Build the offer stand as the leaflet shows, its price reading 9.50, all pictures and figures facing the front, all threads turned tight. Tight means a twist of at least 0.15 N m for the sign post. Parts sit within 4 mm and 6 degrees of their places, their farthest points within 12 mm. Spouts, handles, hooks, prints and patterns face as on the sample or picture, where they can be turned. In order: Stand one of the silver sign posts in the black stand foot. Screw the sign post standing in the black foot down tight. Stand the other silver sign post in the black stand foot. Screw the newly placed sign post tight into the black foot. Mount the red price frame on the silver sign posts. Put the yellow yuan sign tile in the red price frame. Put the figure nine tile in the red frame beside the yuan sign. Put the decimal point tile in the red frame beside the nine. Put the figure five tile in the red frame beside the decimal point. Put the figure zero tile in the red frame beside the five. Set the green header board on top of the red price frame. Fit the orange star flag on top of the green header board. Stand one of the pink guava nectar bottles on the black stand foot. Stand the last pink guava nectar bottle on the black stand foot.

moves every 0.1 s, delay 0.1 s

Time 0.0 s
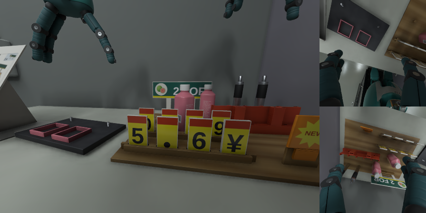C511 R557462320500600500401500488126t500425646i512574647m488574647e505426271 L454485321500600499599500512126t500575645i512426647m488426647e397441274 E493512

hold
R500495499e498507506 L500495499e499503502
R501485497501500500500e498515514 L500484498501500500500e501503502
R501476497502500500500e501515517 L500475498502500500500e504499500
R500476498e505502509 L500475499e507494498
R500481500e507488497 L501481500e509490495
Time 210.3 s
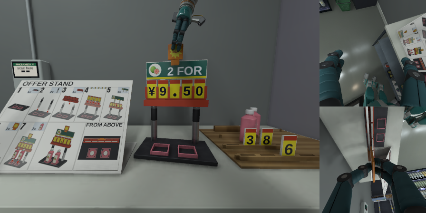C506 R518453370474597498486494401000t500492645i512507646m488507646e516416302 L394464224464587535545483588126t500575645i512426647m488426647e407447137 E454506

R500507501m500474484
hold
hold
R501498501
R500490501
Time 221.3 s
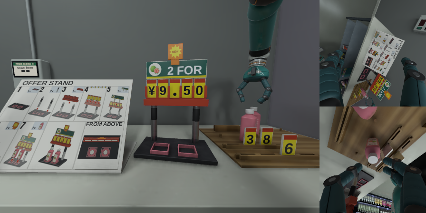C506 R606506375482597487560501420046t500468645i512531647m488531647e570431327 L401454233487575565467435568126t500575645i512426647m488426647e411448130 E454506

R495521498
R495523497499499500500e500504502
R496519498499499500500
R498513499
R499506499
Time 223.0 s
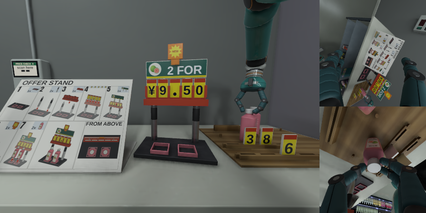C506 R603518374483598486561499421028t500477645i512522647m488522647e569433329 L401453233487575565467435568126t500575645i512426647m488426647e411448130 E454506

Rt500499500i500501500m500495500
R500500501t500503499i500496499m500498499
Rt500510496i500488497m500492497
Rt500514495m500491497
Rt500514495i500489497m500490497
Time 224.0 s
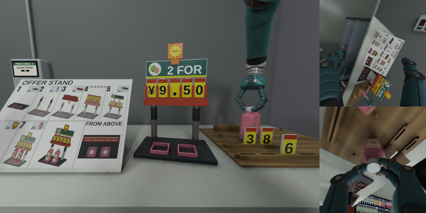C506 R603515374483597486561499421021t500481645i512520646m488518646e568432328 L401453233487575565467435568126t500575645i512426647m488426647e411448130 E454506

R493441495500520500500t500520491i500483494m500485494
R488438491500525500500
R478444485500528500500
R469455478500530500500
R462472472500531500500e452474473
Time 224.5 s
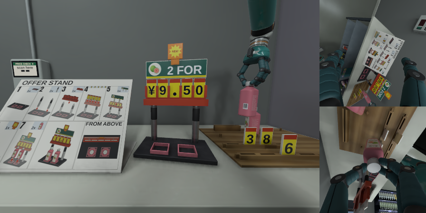C506 R595483369479598496521500402020t500481645i512520646m488518646e554416317 L401453233486575565467435568126t500575645i512426647m488426647e411448130 E454506

R457487468499531500500e446480471
R456498467499532500500
R456504468500533500500
R455508471500532500500
R455509473499532501500
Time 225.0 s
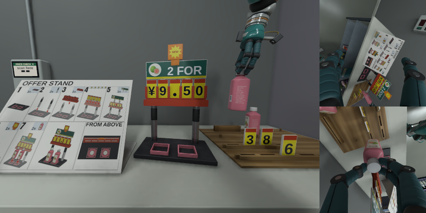C506 R574479354480598508466501406020t500481645i512520646m488518646e528411304 L401454233486575565467435568126t500575645i512426647m488426647e412448130 E454506

R455510477499532501500
R454510480500533500500
R450510484500533500500e445535465
R445511488500533501500e449541462
R442513494500532501500e454548462
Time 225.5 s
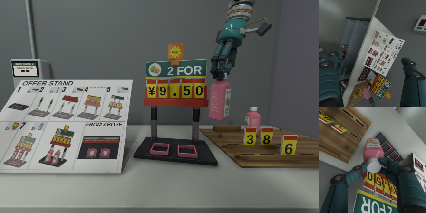C506 R546486342489597520414501449020t500481645i512520646m488518646e490430284 L401454233486575565467435568126t500575645i512426647m488426647e411448130 E454506

R439515500500531501500e462551463
R439515506500530501500e472548467
R441517509500528501500e481543476
R449517511499522501500e487534485
R460513511500516501500e493523492
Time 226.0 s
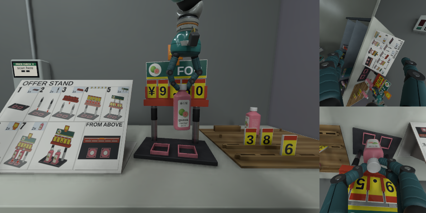C506 R514495344501597522400501501020t500481645i512520646m488518646e475455269 L401454233487575565467435568126t500575645i512426647m488426647e411448130 E454506

R472507509500511501500e497512496
R483505506500506501500e498507498
R492502503500503500500e499503500
hold
hold
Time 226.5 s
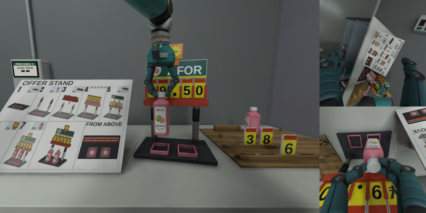C506 R503499348504598522401501516020t500481645i512520646m488518646e474459268 L401454233487575565467435568126t500575645i512426647m488426647e411448130 E454506

hold
hold
hold
R499507501500499501500
R499515503
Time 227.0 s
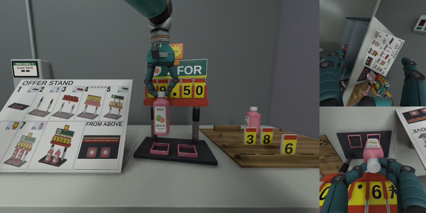C506 R503499348504598522401501516020t500481645i512520646m488518646e474459268 L401453233487575565467435568126t500575645i512426647m488426647e412448130 E454506

R499522503499498501500
R499523502499498501500
R499519501
R500511501
R500505500
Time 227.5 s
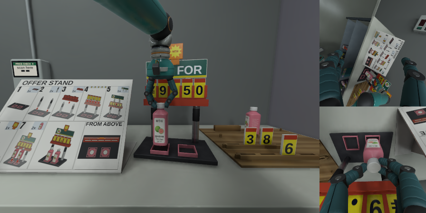C506 R502510350502598521401499513020t500481645i512520646m488518646e473465269 L401453233487575565467435568126t500575645i512426647m488426647e412448130 E454506

hold
hold
hold
R500500500500499500500
R501501500499499501500
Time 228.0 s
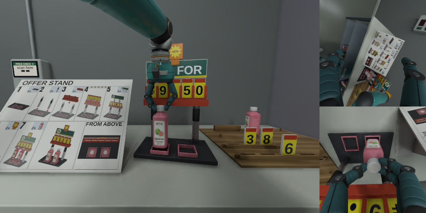C506 R502511350502598521401499513020t500481645i512520646m488518646e473465269 L401453233487575565467435568126t500575645i512426647m488426647e412448130 E454506

R501503501498499501500
R501504500t500519492i500482493m500486495
R500504500
R500503499
R500503499
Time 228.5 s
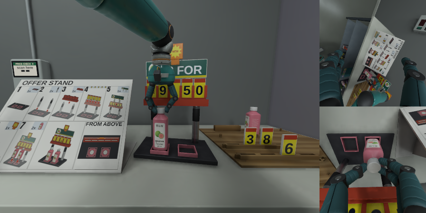C506 R502514350501598519401499512020t500481645i512520646m488518646e473466270 L401454233487575565467435568126t500575645i512426647m488426647e412448130 E454506

R500504500
R500504500
R500504500e500499499
R500503500
R500498499
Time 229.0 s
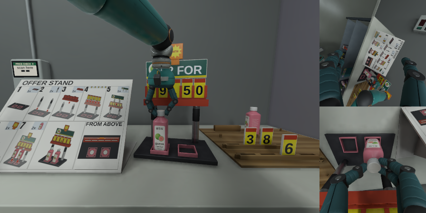C506 R502516350501598519401499512020t500482645i512520646m488518646e473467270 L401453233487575565467435568126t500575645i512426647m488426647e412448130 E454506

hold
R500499500
hold
hold
hold
Rt500513495i500487496m500490497
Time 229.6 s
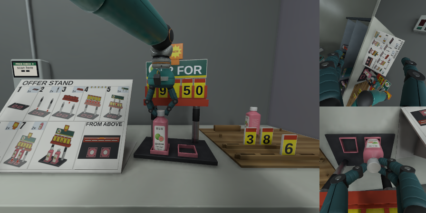C506 R502516350501598519401499512021t500481645i512520646m488518646e473466270 L401454233487575565467435568126t500575645i512426647m488426647e412448130 E454506

Rt500504499i500496499m500497499
Rt500499500i500501500m500501500
Rt500498500i500502500m500502500
Rt500497500i500503500m500503500
R500498499t500496500i500504500m500505500
R500491498t500492500i500508500m500509500
R500484496t500493500i500506500m500510500
R500482496i500504500m500506500
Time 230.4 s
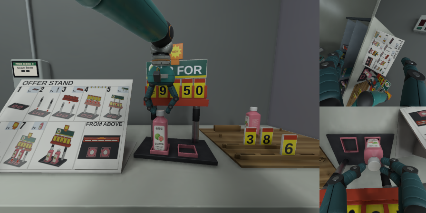C506 R502512349501598519401499512038t500473645i512528647m488527647e474464269 L401454233487575565467435568126t500575645i512426647m488426647e412448130 E454506

R500485497t500497500i500501500m500502500
R500491499
Rm500499500
hold
hold
R509495497500502500500t500498500i500502500m500502500
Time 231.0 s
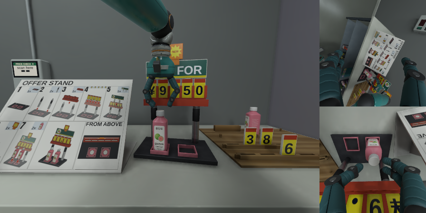C506 R502508348501598519401499512042t500470645i512529647m488529647e474462269 L401454233487575565467435568126t500575645i512426647m488426647e412448130 E454506

R520490494500504500500
R534483491500506500500
R546477489500509499500
R555475488500513499500
R560477490501515499500e510475521
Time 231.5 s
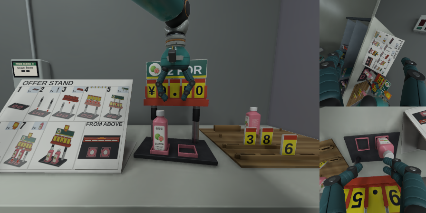C506 R516501344503598519402499521046t500468645i512531647m488531647e475457272 L401454233487575565467435568126t500575645i512426647m488426647e412448130 E454506

R563479494501517499500
R563482498500518499500
R564486505500519499500
R564491511500520499500e529482549
R563497518500521499500e533488552
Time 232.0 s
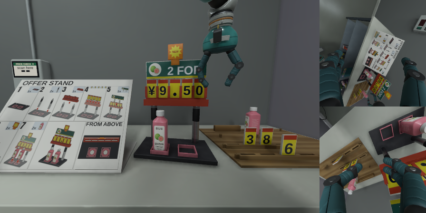C506 R550490342509598518414499551046t500468645i512531647m488531647e484444290 L401454233487574565467435568126t500575645i512426647m488426647e412448130 E454506

R562503524501521499500e537496553
R558508531501520498500e539505552
R554510536501520499500e542509548
R551514539501520499500e544515545
R549515541501520499500e546517539
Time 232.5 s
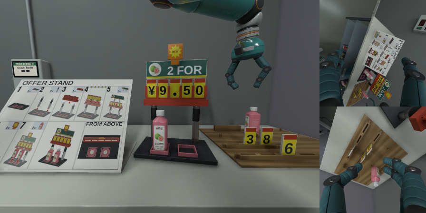C506 R586493358517598512443500582046t500468645i512531647m488531647e511444323 L401454233487575565467435568126t500575645i512426647m488426647e412448130 E454506

R547517543501518499500e548519535
R545517545501517499500e551519530
R543517545501515499500
R542516544502513500500
R535515538501510500500
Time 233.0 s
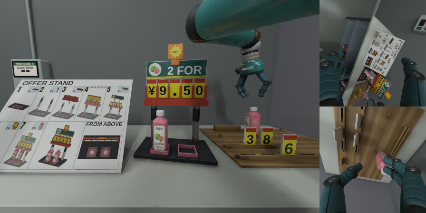C506 R610501379521598506471501596046t500468645i512531647m488531647e534453336 L401453233487574565467434568126t500575645i512426647m488426647e412448130 E454506

R528511531501507500500
R518507522501505500500
R510504514501503500500
R504502507
hold
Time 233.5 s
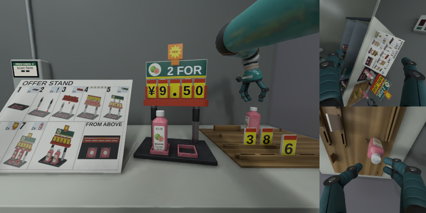C506 R624506393522597503484501599046t500468645i512531647m488531647e558460340 L401454233487575565467435568126t500575645i512426647m488426647e412448130 E454506

hold
hold
hold
R501508502
R503516503500499501500
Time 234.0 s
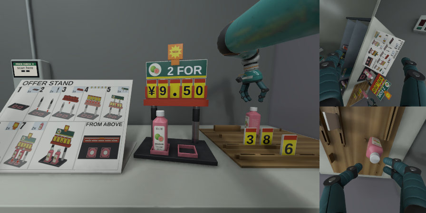C506 R624507394522597504484500599046t500468645i512531647m488531647e558460341 L401454233487575565467435568126t500575645i512426647m488426647e412448130 E454506

R505522503
R506523503
R504519502
R503513500
R501507500
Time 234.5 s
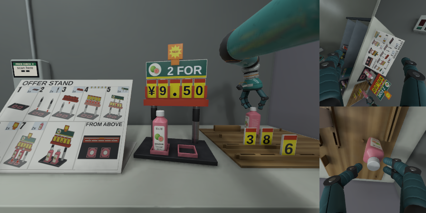C506 R627517395521598504483500599046t500468645i512531647m488531647e560465341 L401454233487575565467435568126t500575645i512426647m488426647e412448130 E454506

hold
hold
hold
Rt500504500i500494500m500495500
R501499499
Rt500504500m500495500
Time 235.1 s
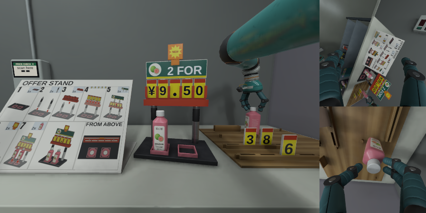C506 R627519395521598504483500598043t500470645i512529647m488529647e561466341 L401454233487575565467435568126t500575645i512426647m488426647e412448130 E454506

Rt500504500i500494500m500495500
Rt500504500i500494500m500495500
Rt500504500i500494500m500495500
Rt500504500i500494500m500495500
Rt500504500i500500499m500495500
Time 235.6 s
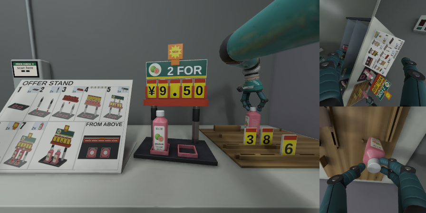C506 R627518395521598504483500598029t500475645i512522647m488522647e561466341 L401454233487575565467435568126t500575645i512426647m488426647e412448130 E454506

Rt500504500m500495500
Rt500504500m500495500
Rt500501500i500498500m500498500
Rt500506498i500493499m500494498
Rt500510496i500489497m500490496
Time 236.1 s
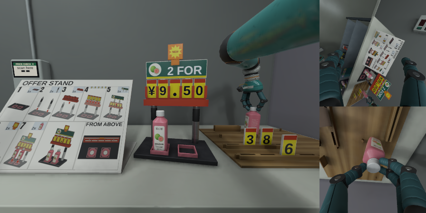C506 R627518395521598504483500599024t500479645i512521646m488519647e561466341 L401454233487575565467435568126t500575645i512426647m488426647e412448130 E454506

Rt500514494i500488496m500488495
hold
Rt500514495i500489497m500488496
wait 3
R500491500
R499482499500499500500
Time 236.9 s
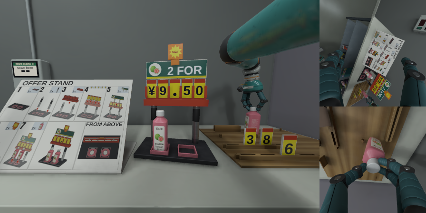C506 R627517395521598504483500599021t500480645i512519646m488518646e561465341 L401454233487575565467435568126t500575645i512426647m488426647e412448130 E454506

R494472493501496500500t500515495i500488496
R487466484500493500500t500517493i500486495m500486495
R477464473500488500500t500519492i500484494m500485494
R469466464500483499500m500484494
R463469459500479499500
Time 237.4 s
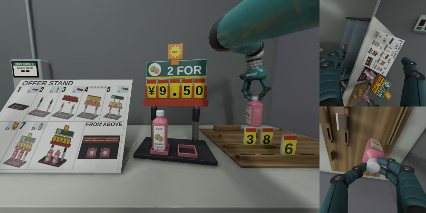C506 R620502386520598508469499595021t500481645i512519646m488517646e551456340 L401454233486575565467435568126t500575645i512426647m488426647e411448130 E454506

R460472458499476499500t500519492
R458476459499474499500e451472474
R455479459499473500500e453472469
R452483460499472500500e454476465
R449486462498471499500e457480462
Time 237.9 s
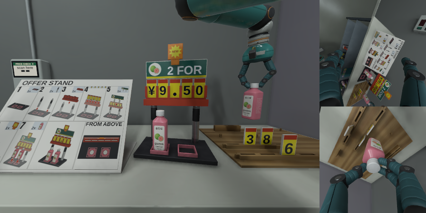C506 R594489362515597518425499567021t500481645i512519646m488517646e517438323 L401453233486575565467435568126t500575645i512426647m488426647e411448130 E454506

R447490466498471499500e458484458
R445494469499471500500e459488455
R443499474499471500500e462493454
R441504478499471500500e464499453
R440508484499473500500e467505454
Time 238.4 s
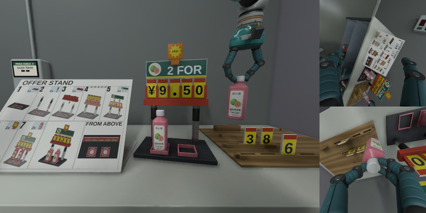C506 R564487346504597523402500518021t500481645i512519646m488517646e495433299 L401453233487575565467435568126t500575645i512426647m488426647e411448130 E454506

R440512489499476500500e471511457
R441517494499478500500e474517462
R445517498500481501500e479518468
R454517501500486501500e484518476
R463515503500489501500e489515483
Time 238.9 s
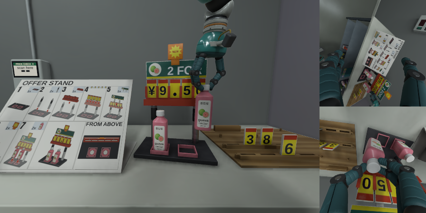C506 R534496343496597523402501480021t500481645i512519646m488517646e481443280 L401454233487575565467435568126t500575645i512426647m488426647e411448130 E454506

R475510503500493501500e494509489
R485506501500496500500
R493502500
hold
R500499500500500501500
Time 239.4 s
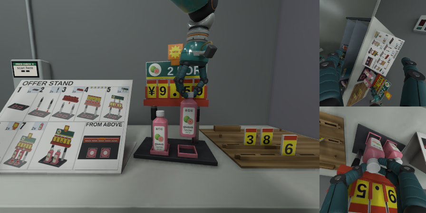C506 R526499344495597522404501473021t500481645i512519646m488517646e479447276 L401454233487575565467435568126t500575645i512426647m488426647e412448130 E454506

hold
R501500500
R500506501499499500500
R500514502498498499500
R500521503497498499500
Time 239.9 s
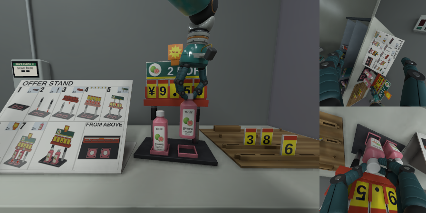C506 R526503345494598521404500472021t500481645i512519646m488517646e479448278 L401454233487575565467435568126t500575645i512426647m488426647e412448130 E454506

R500523503497498499500
R500518502
R500511500
R501505499
Ri500483493
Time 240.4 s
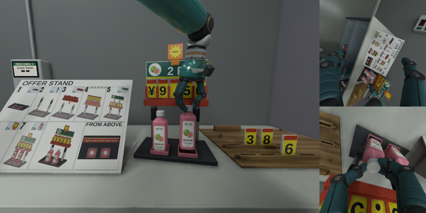C506 R526511346495598518405500470021t500481645i512519646m488517646e478452281 L401454233487575565467435568126t500575645i512426647m488426647e412448130 E454506

R500499500
hold
hold
R499500499
R499502499
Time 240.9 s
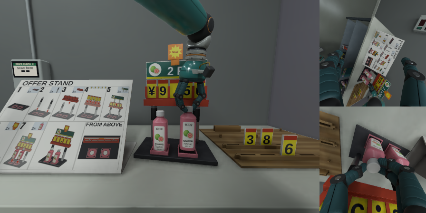C506 R526512346494598518405500470020t500481645i512519646m488517646e478453281 L401454233487575565467435568126t500575645i512426647m488426647e412448130 E454506

R499504499
R500504500
R500504500
R500504500e500499500
R500504500
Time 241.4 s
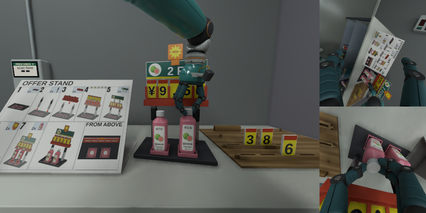C506 R526515346495598518405500470020t500481645i512519646m488517646e478454281 L401454233487575565467435568126t500575645i512426647m488426647e412448130 E454506

R500504499
R500504499
R500504500
R500503500
R500499500
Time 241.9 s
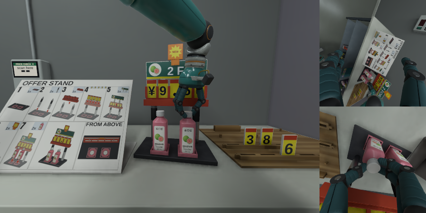C506 R525516346494598518405500470020t500481645i512519646m488517646e478455281 L401454233487575565467435568126t500575645i512426647m488426647e412448130 E454506

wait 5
Rt500511496i500490497m500492497
Rt500501500i500499500m500499500
Rt500499500i500501500m500501500
R500499500t500497500i500502500m500502500
Rt500497500i500503500m500503500
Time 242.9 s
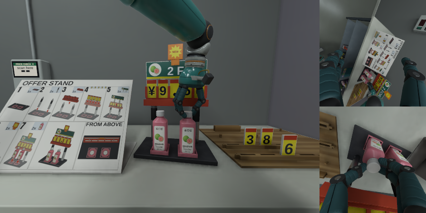C506 R525516346494598518405500470024t500479645i512521647m488519647e478455281 L401454233487575565467435568126t500575645i512426647m488426647e412448130 E454506

R500498499t500493500i500507500m500509500
R501491498t500493500i500509499m500510499
R501484497t500494500i500506500m500508500
R501482497m500504500
R501485497m500501500
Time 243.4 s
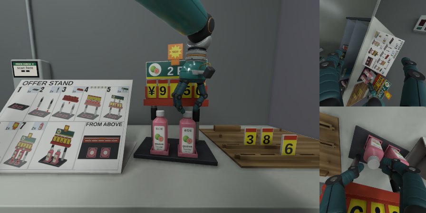C506 R526510345494598518405500470041t500471645i512529647m488529647e478452280 L401454233487575565467435568126t500575645i512426647m488426647e412448130 E454506

R500492498
R500497500
hold
hold
R507494500
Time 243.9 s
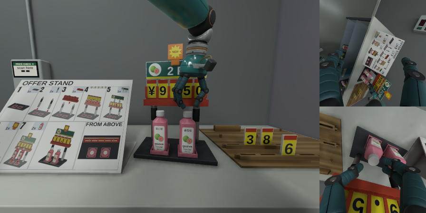C506 R526508344494598518405500470042t500470645i512529647m488529646e478451279 L401454233487575565467435568126t500575645i512426647m488426647e412448130 E454506

R516485499
R528474498
R538467496e518467515
R543463491
R544464486
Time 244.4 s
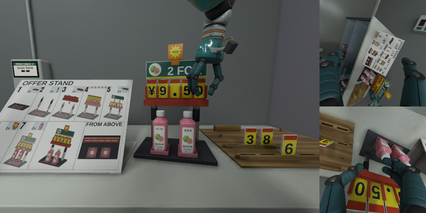C506 R542494342494598518405500470042t500470645i512529647m488529646e487437286 L401454233487575565467435568126t500575645i512426647m488426647e412448130 E454506

R537472484500500499500
R530479483
R521487487
R513492491e508489499
R506497496
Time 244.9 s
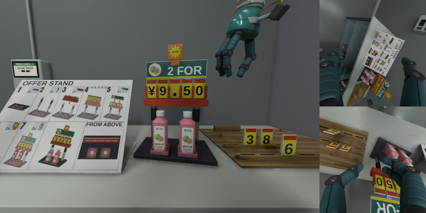C506 R557483334494598518405500470042t500470645i512529647m488529646e494426288 L401454233487575565467435568126t500575645i512426647m488426647e412448130 E454506

R502499499
hold
hold
hold
hold
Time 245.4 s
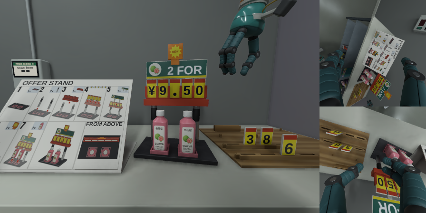C506 R557483334495598518405500470042t500470645i512529647m488529646e495425288 L401453233487575565467435568126t500575645i512426647m488426647e411448130 E454506

hold
hold
hold
hold
hold
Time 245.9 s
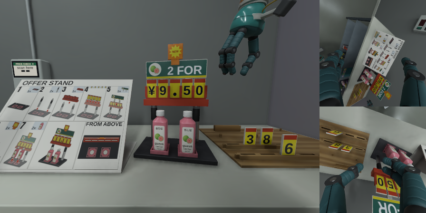C506 R557483334495598518405500470042t500470645i512529647m488529646e495425288 L401454233487575565467435568126t500575645i512426647m488426647e412448130 E454506

done
